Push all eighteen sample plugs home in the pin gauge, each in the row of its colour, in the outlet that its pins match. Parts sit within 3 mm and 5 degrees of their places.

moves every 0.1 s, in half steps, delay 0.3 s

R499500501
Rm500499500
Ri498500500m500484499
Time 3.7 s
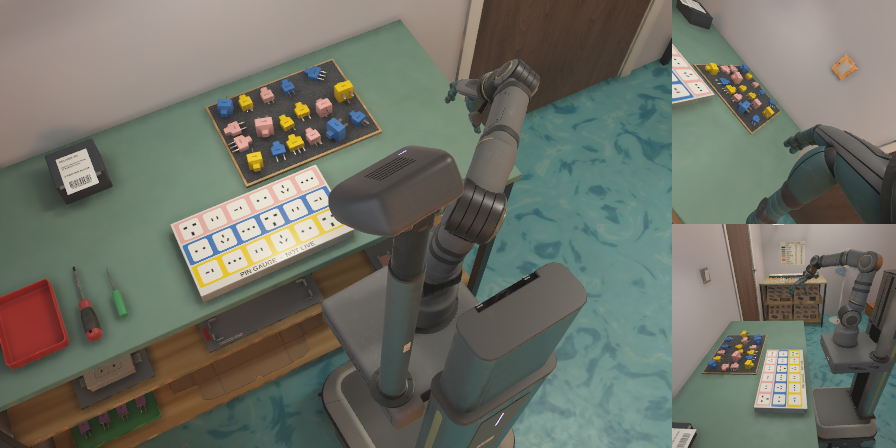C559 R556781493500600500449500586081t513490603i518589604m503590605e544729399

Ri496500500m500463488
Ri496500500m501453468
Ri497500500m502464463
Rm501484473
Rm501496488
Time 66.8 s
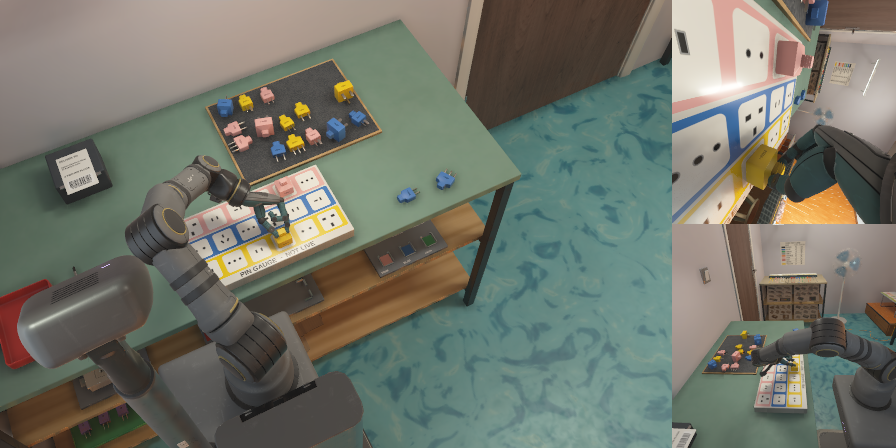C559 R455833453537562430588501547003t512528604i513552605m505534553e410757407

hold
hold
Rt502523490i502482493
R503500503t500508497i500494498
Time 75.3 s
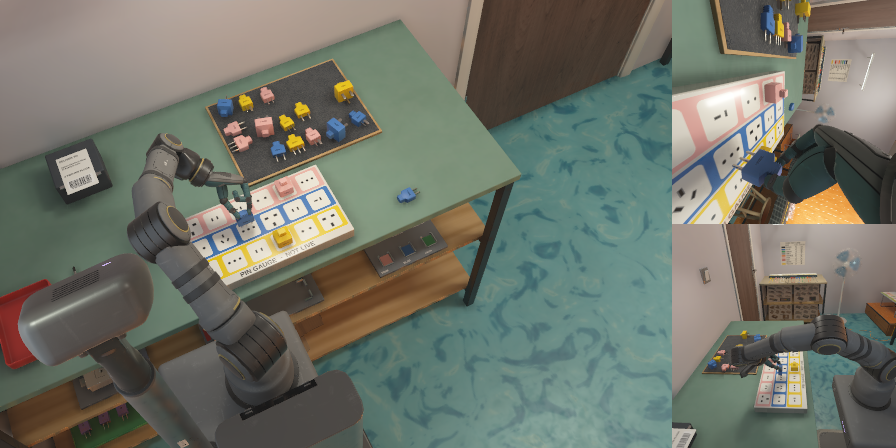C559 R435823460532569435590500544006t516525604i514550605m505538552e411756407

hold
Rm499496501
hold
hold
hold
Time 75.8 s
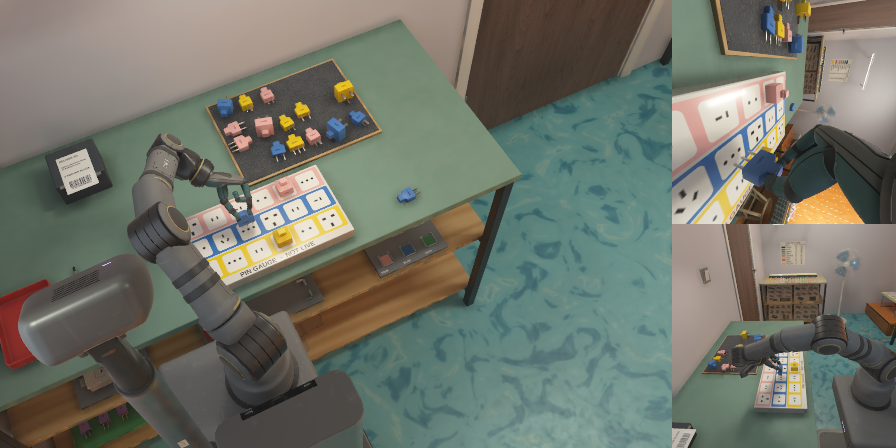C559 R435824460532570436590500544006t516525604i513550605m505538553e411756407

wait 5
R501502499499498501500
R503506500496494504500
R504510502491490508500
R506512503490490509500
R504514502491492508500
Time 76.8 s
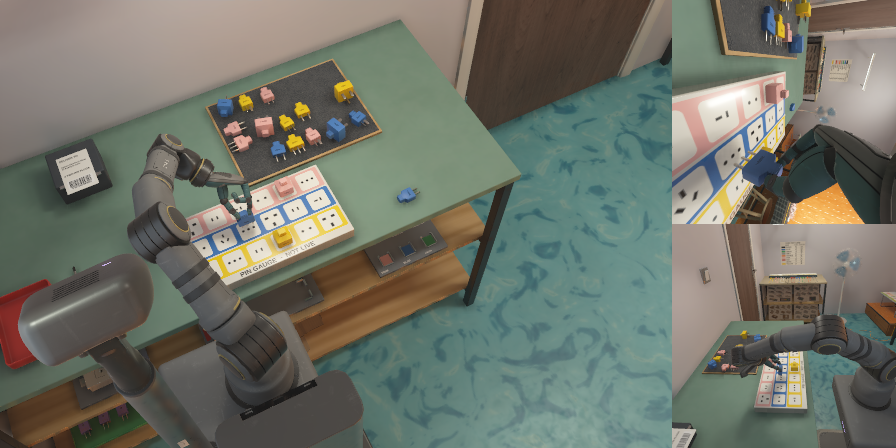C559 R435824460532570436589501545005t516525604i513550605m504534554e411756407

R501512501
R501512501500498503500
R501510501
R501510501
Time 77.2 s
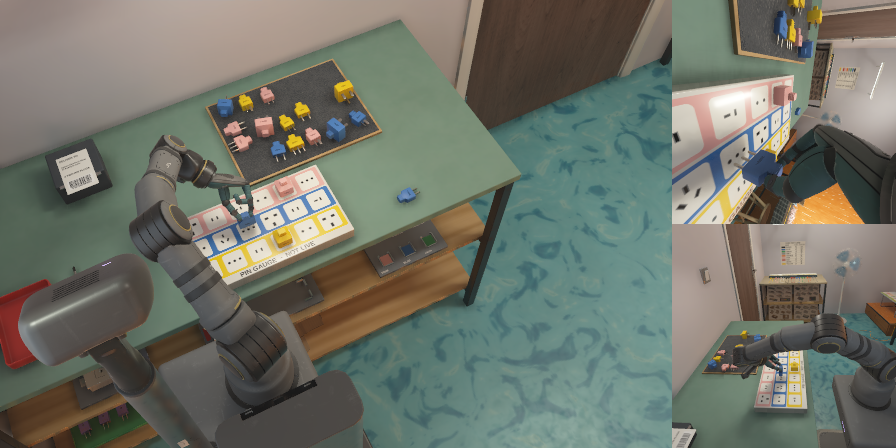C559 R436826460532568434587507549005t516525604i513550605m504534554e412755408

R500510500
R500510500
R501510499
hold
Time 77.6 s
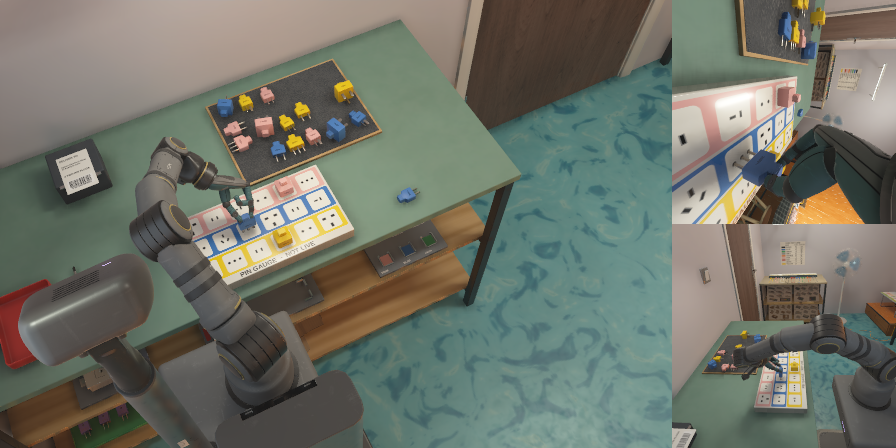C559 R436828460532568434587507549005t516525604i513550605m504534554e412756408

hold
hold
R500510503
R497516503
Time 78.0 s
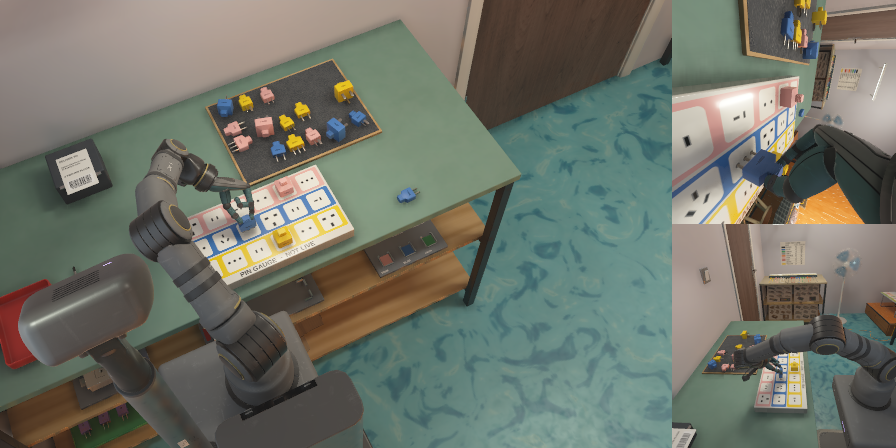C559 R436829460532568434587507549004t515525604i513550605m504534554e412756408

R497524503
R496526501
R497526500
R497528500
R497528500
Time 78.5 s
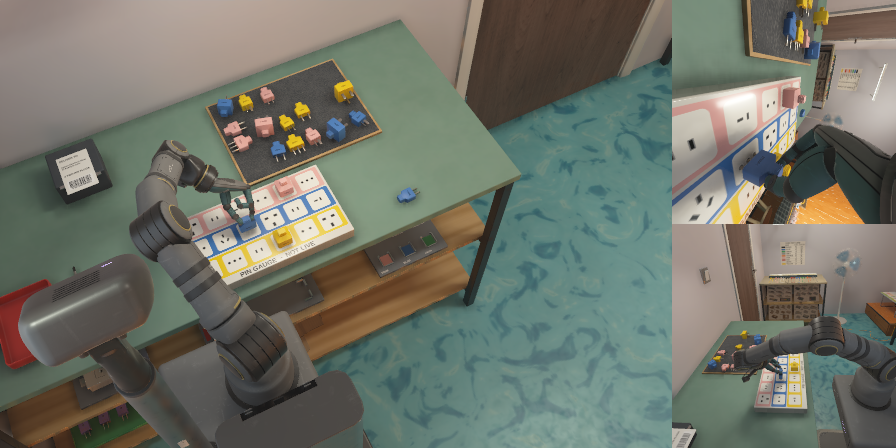C559 R436831461532568434587507549004t515525604i513550605m504534553e411758409

hold
R497516500i502489496
R497510500
R499502501
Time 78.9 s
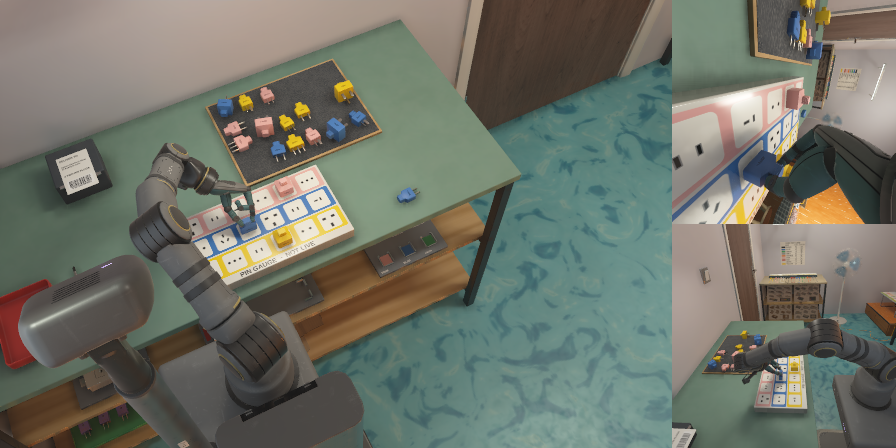C559 R436833461532568434587506549004t514525604i513551605m504534553e411759410

R501498501
R501496501
hold
R501496501
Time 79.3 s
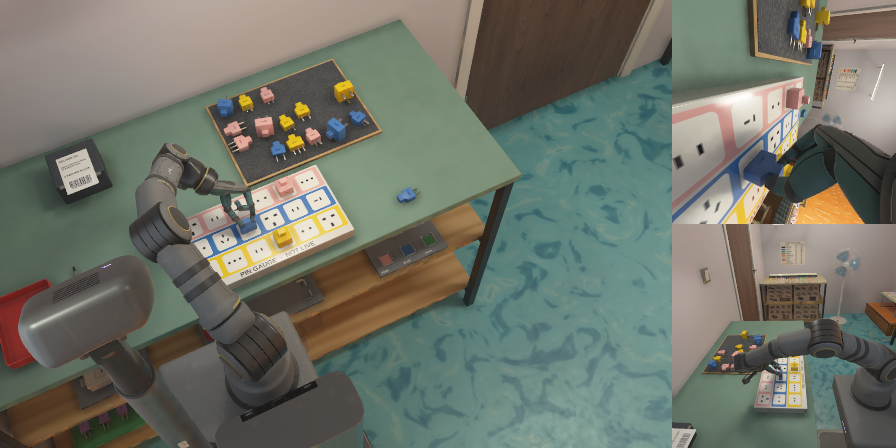C559 R436833461532568434587506549004t514526604i513551605m504534553e411759410

hold
hold
Rt500507498i501494498
R500500503t499500500i499500500
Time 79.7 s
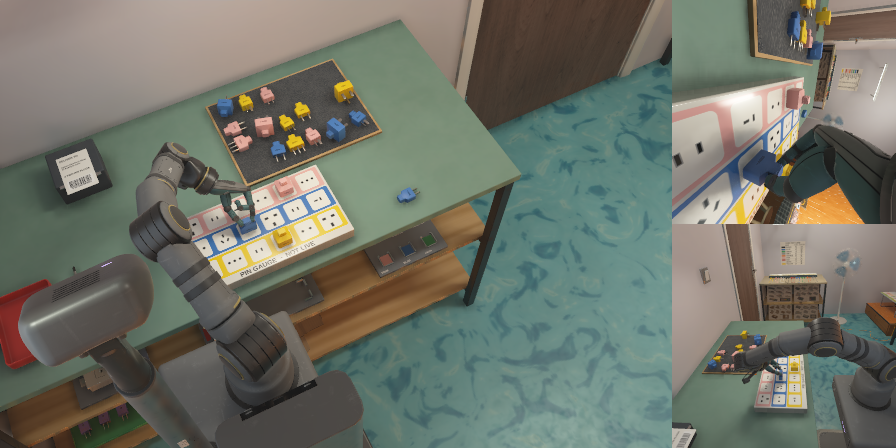C559 R436832461532568434587507549004t515526604i513551605m504534553e411758409

Rt500499500i500501500
R501496501t500499500i500502500
R500486500t500498500i500502500
R501476501501500501500t500498500i500503500
R503464516513502505500t499494500i500506500m500501503
R507458534528506510500t499496500m501501505
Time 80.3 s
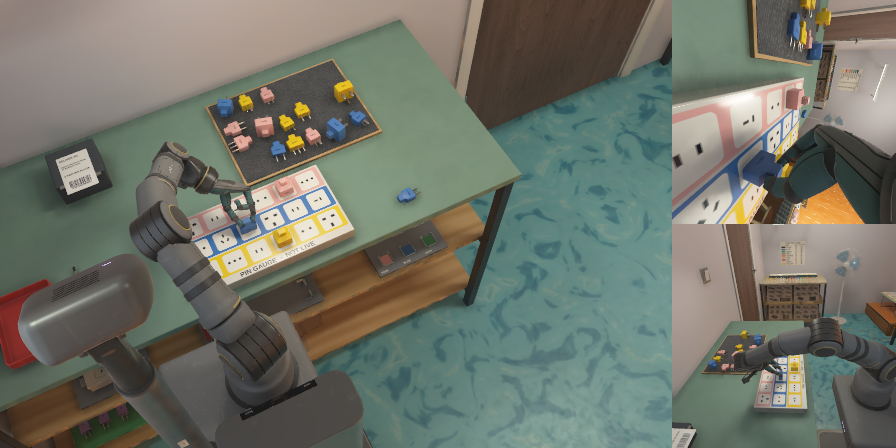C559 R436832461532568434587507549008t515524604i513554606m504534553e411758409

R513462561553510517500t498497500
R517474584572514523500m501501505
R521486600589516530500t499500500m500502504
R520492609597518533500
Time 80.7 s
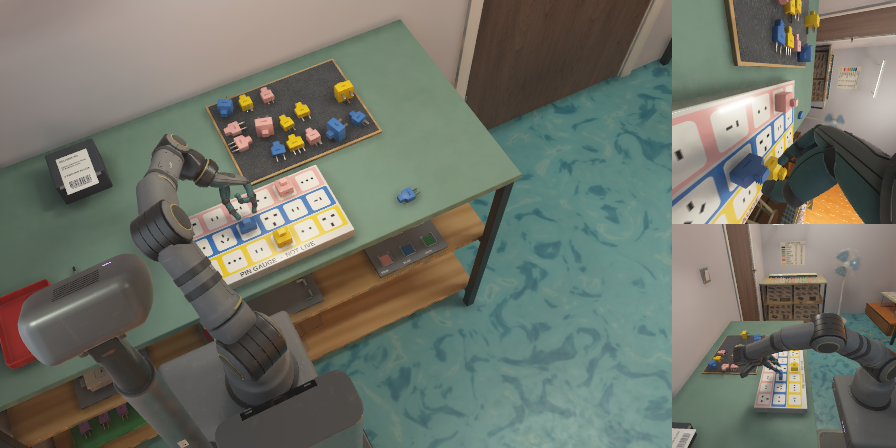C559 R436827464529574440587506549015t514519604i513559606m505535557e413755408

R520494611602518535500m500501501e517470480
R519496613603518533500m500500501e506482483
R521500613603518533500m500500501
R521504613603518533500
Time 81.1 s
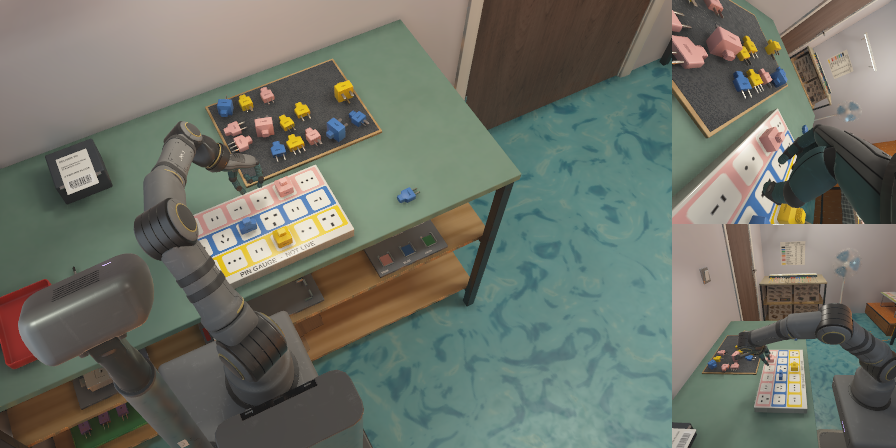C559 R439825483509599486592498540017t513519604i513560606m505536561e417749405

R520508614603518533500
R517510611603518533500
R515518603592516530500
R513524586579512525500
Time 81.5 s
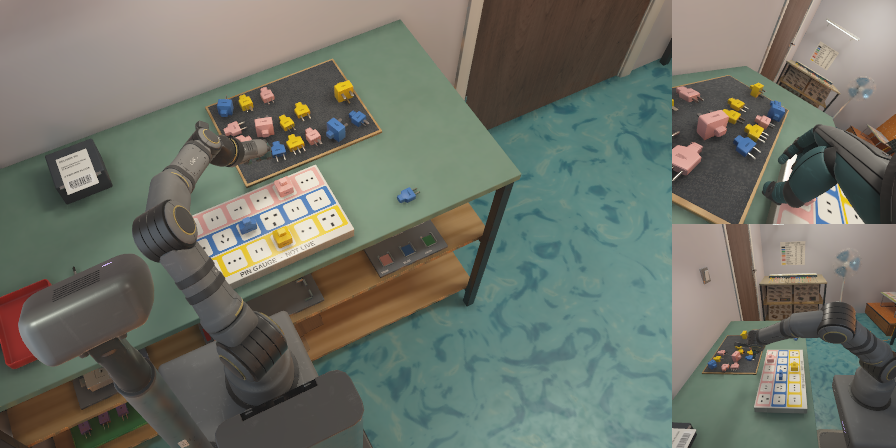C559 R441825501494594534595495529016t513519604i513560606m505536562e416749404

R507528558556508517500
R504528534533504510500
R502520514
R503512506507500502500
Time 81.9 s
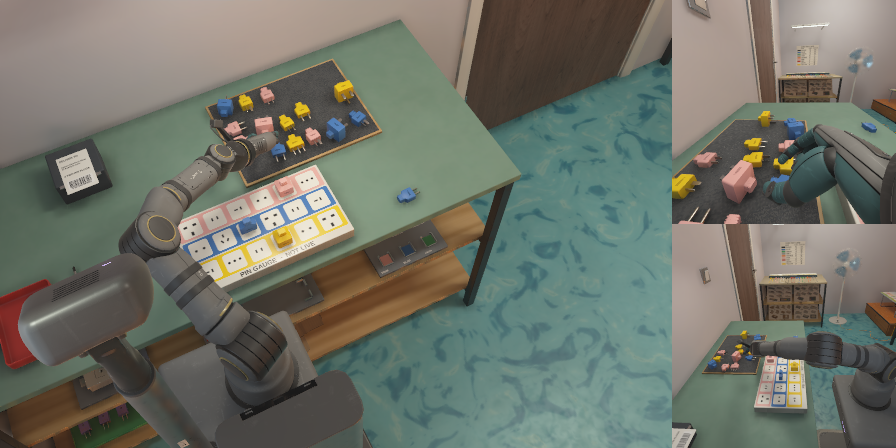C559 R443827518486565575598499519017t513519604i513560606m505536562e405764408

hold
hold
hold
hold
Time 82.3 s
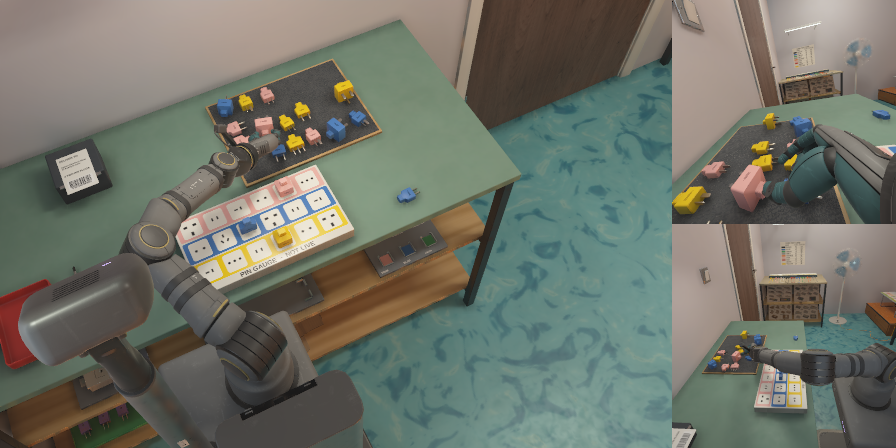C559 R444830521485556581598500518017t513519604i513560606m505536562e400775409

hold
R499510511
R496522525
R494536541
R492542548500502500500
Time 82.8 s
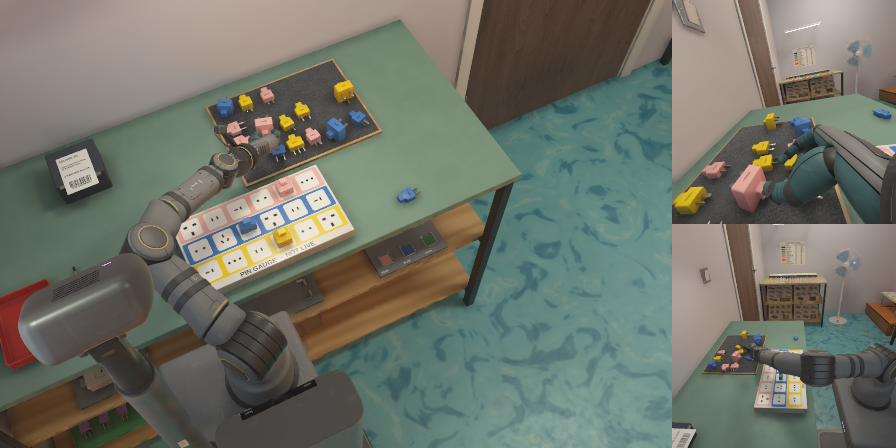C559 R444830521485556582598500518017t513519604i513560606m505536562e400776409

R494542538
R496540525
R499532511
R500526506
